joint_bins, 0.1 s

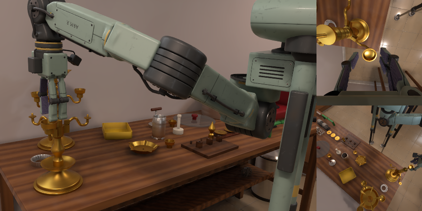R joints -83 113 78 83 68 103 96, 650 319 255, 0 0 -100, -98 21 0, 58. Torso joints 598. Base. Camera 42 813 467, 49 -84 -24, -85 -52 6

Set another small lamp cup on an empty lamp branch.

125 127 121 142 126 129 116 139 127 128 128 128
